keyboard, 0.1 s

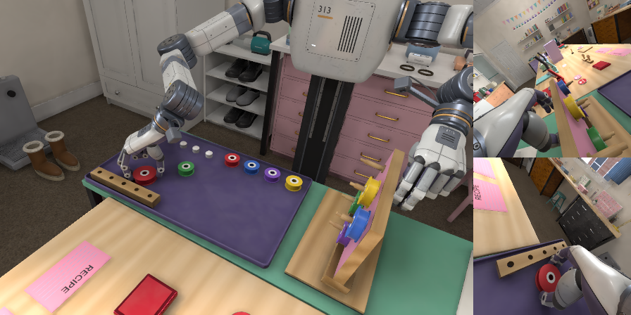R -203 514 595, -1 100 0, -99 -1 -12, 51, tips 15 13 125, 24 79 126, 6 79 125, -10 40 62, -21 39 56. L 317 373 401, -26 95 -18, 45 29 85, 46, tips 15 -16 124, 24 -77 125, 7 -77 125, -10 -40 66, -21 -39 59. Base. Camera 535, 3 60 80, 100 -6 0

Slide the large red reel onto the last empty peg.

R> x15 thumb 1 1 0 ring 0 0 -1 little -1 0 -2 L> x1
